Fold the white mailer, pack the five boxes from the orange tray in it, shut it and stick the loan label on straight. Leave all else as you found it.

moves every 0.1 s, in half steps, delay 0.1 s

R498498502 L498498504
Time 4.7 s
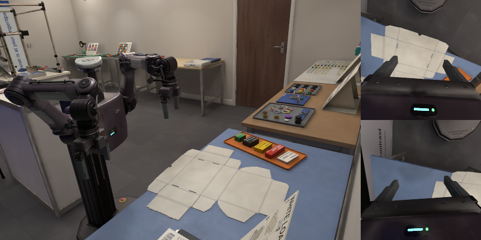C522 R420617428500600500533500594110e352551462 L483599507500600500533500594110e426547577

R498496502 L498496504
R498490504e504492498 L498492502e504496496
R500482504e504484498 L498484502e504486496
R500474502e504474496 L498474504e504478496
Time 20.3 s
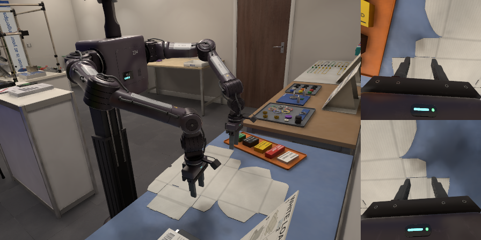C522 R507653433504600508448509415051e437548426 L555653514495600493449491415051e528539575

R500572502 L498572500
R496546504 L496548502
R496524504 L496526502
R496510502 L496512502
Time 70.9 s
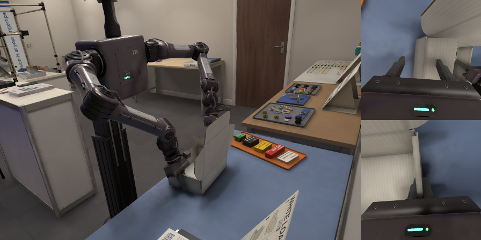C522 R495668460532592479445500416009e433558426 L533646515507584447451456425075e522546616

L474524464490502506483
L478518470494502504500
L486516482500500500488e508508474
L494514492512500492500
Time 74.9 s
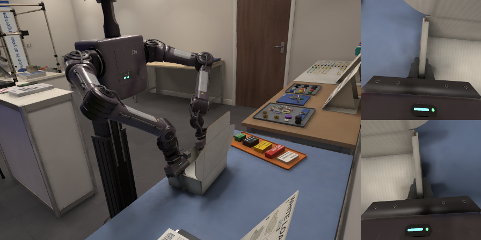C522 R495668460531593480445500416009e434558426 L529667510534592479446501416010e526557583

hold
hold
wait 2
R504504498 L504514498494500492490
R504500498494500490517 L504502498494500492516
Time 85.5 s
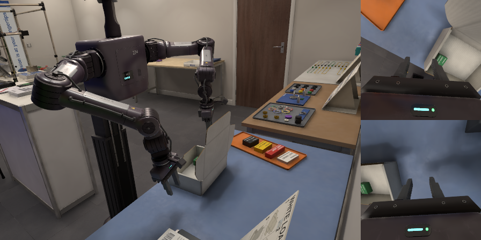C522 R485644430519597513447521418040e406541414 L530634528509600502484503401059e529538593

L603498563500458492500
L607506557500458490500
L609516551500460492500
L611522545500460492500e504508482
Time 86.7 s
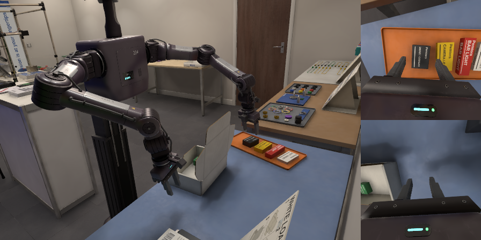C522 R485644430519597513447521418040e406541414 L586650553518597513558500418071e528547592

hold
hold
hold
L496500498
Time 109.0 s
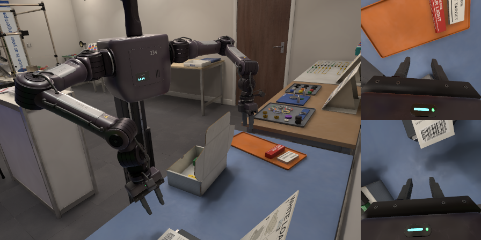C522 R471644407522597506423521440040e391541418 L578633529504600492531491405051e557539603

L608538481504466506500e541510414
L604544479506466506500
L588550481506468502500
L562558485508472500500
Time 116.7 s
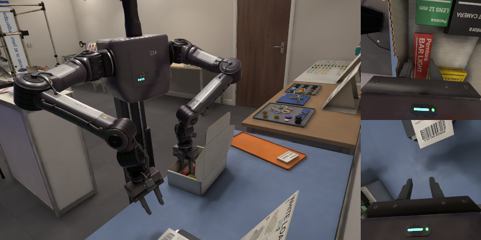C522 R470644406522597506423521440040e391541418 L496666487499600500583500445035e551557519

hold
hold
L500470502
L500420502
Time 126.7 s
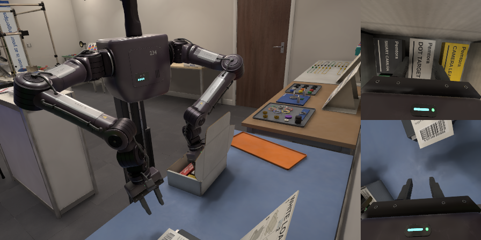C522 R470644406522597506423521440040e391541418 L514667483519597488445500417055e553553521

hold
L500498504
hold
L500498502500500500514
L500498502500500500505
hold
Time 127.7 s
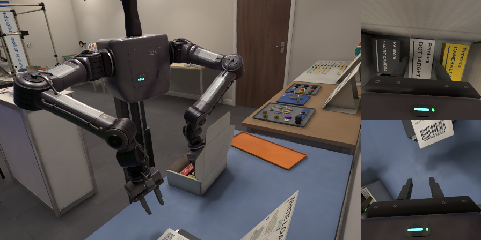C522 R470644406522597506423521440040e391541418 L515667483519597488445500417060e553553521

hold
R500496504 L500496502
R500486504e506486498 L500486502e500486502
R500470502e508470498 L500472502e500472502
R500456502e508458498 L500460504e500458500
R500448504e504454498 L500450504e502452500
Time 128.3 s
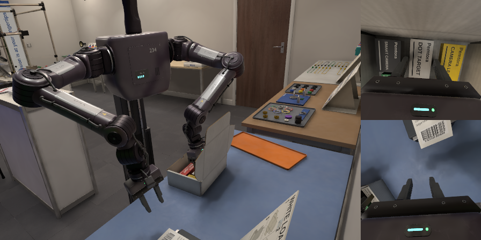C522 R470641406522597506423521440040e391537418 L515664483519597488445500417060e553550522

R500440504e502452500 L500440502e504446500
R500448502e504456498 L500448502e502452500
R500456502e506460498 L500458502e500458500
R500456502e506460498 L500458504e500458500
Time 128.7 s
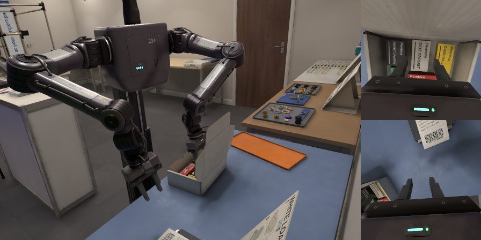C522 R470629406522597506423521440040e390527418 L515652483519597487445500417060e554539522

R500456502e506458498 L500456504e500456500
R500456504e508458498 L500458504e500458500
R500462504e510460498 L500464502e498462500
R500476504e510470498 L500476502e498472498
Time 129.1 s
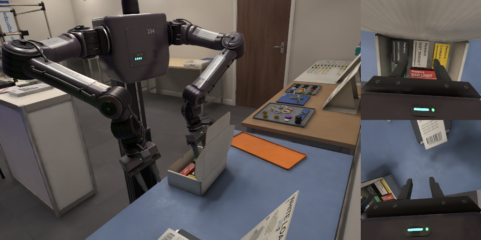C522 R470620406522597506423521440040e390517418 L515643483519597488445500417060e554529522

Le498488498
R500498502
hold
hold
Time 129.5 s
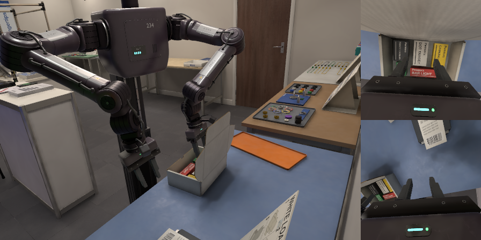C522 R470617407522597506423521440040e391513418 L515640483519597488445500417060e553526521

hold
R500496504 B498499502
B490497511
B476492526
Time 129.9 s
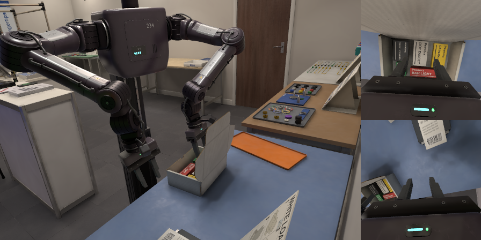C522 R470617407522597506423521440040e391513418 L515640483519597488445500417060e553526522

B463487541
B454483552
B449482557
B449482556
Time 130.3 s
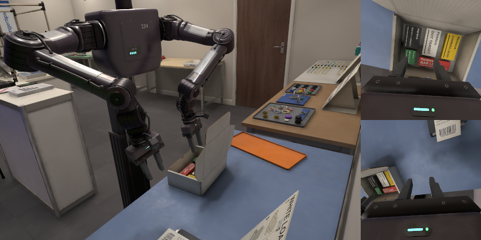C522 R473617419521597508430521432040e391513421 L508640500520598490455500411060e541526543

B454483551
B464486541
B477492527
B491497511
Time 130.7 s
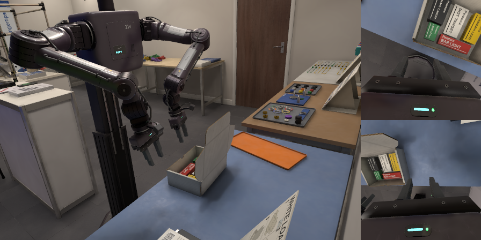C522 R471617437520597511442521421040e393513425 L493640523522597493469500405060e520526569

hold
hold
hold
hold
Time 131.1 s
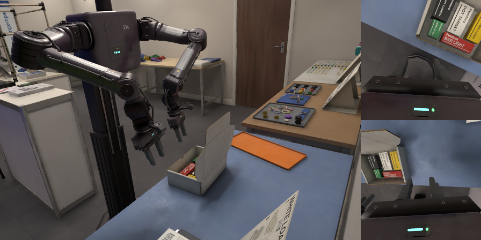C522 R473618437519597512443521420040e393513426 L493641524521598494471500404060e518526572

hold
hold
hold
hold
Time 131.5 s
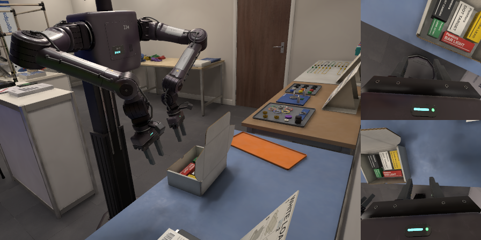C522 R471617438519597512443521420040e392513426 L492640524522597493471500404060e518526572

hold
L520460498496522500480
L540420496492542500500
L556414495492550502500e527430584
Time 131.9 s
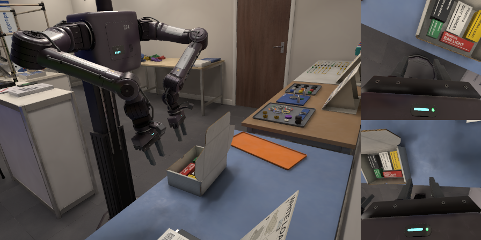C522 R472617438519597512443521420040e393513426 L494637524521597491465499406060e519523574

R500490504500496498500 L566424495492552502500e517446594
R516464498498472492500 L574430491490554502500e509456594
R532436492498448486500 L578434489490556502500e501466586
R544436489498436482500 L580440489490556500500e495468570
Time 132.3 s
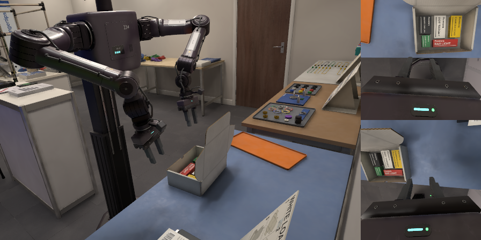C522 R473614438521597513452522415040e392512426 L508619522514597478431493428040e523509594

R550450489498432482500 L582444489490558500500
R552462487498432482500 L584450489492562502500
R558472485500434482500 L586456487490564502500
R560490485500434482500 L588470487490566502500e504500482
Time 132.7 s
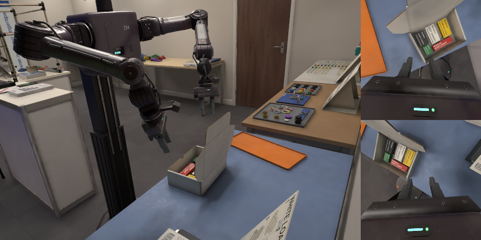C522 R484602435525594524502524403040e398507426 L527607519500595468407488466040e522502606

R560504489498432480500 L588484489490568502500
R556518493498434480500 L586502491488566502500
R548532495496436482500 L580518491488564500500e505530410
R538550496496440482500 L564540495490560500500e497552394
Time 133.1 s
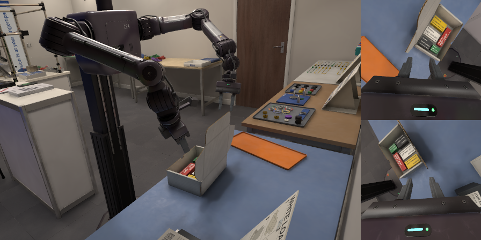C522 R498603431522591536553520418040e416506431 L547604516481592465402486517040e523502598

R526564498496444484500 L548560497490554498500e487566388
R514546500496462490500 L528544496492536496500
R504516504498484496500 L506514500496514498500
hold
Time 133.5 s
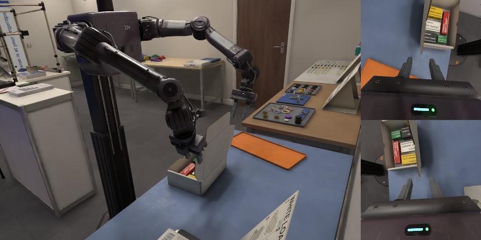C522 R505615430516589542583511445040e432515441 L559614514468589468416489554040e521513578

hold
hold
hold
hold
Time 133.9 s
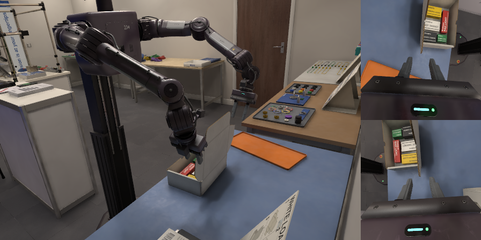C522 R505615431516589542584511446040e432515442 L559614515468589468417489555040e521513578

R494500502 L498500500
L496500500
R494496504 L494498502
hold
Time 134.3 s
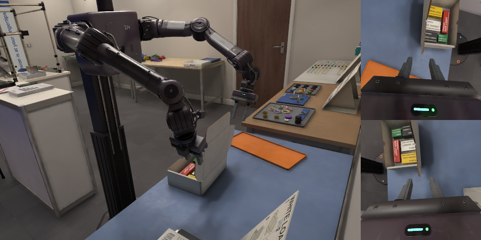C522 R505615431515589542583511446040e432515441 L559615514468589468417489554040e521513578

hold
R500518514 L490518496
R502540524 L482540488
R502548528 L478550484
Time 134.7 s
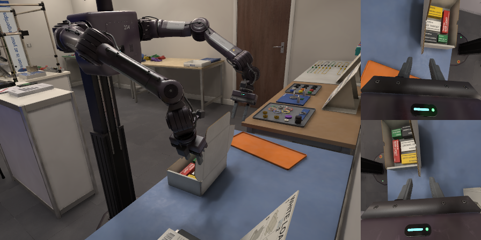C522 R505617432516589542583511446040e433516442 L558616514468589468417489554040e521514577

R504544524 L480546484
R502536520 L482536488
R500524516 L484524494
R498510510 L490512500
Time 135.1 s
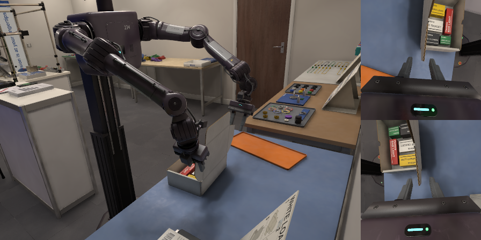C522 R507627436515589542583511446040e435523445 L555626510467589468417489555040e519522573

L494502502
hold
R494498504500500498474 L496498502500500500474
hold
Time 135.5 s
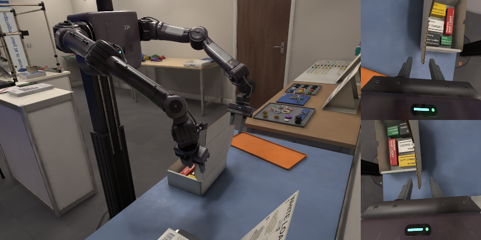C522 R507628437515589542583511446040e436525446 L554628509468589468417489554040e518523572

hold
hold
hold
hold
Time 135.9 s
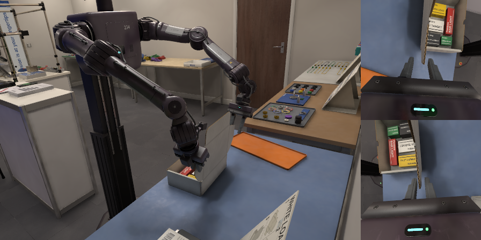C522 R507629438516589542584510446014e435524446 L554628509468589468417489555027e518524572

R496498502500500500486 L496496504500500500486
hold
hold
hold
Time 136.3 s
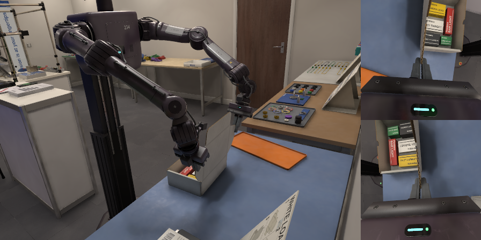C522 R507629438516589542584511446003e435525446 L554628509467589468417489555002e518523572

hold
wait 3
R494496504 L496494504
L496494506
hold
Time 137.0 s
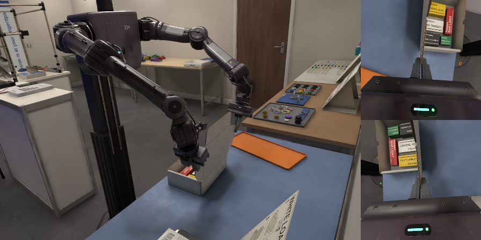C522 R507628438516589542584510446003e435524445 L554628509468589468417489555002e518523572

hold
R488496508498516502500 L490496508502484498500
R480496512496532502500 L482494510504468498500
R476496518496544502500 L474494512504456498500
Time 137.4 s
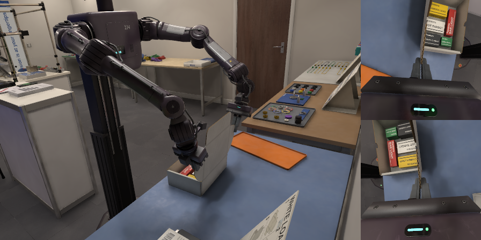C522 R506628438519590540578510439003e433523443 L553628510471590467412489547002e520522575

R476496522496550504500 L470494512504448498500
R480494526498554504500 L468492510504446498500
R484494528498556504500 L468494506504444498500
R486496530498558504500 L470494500504442498500
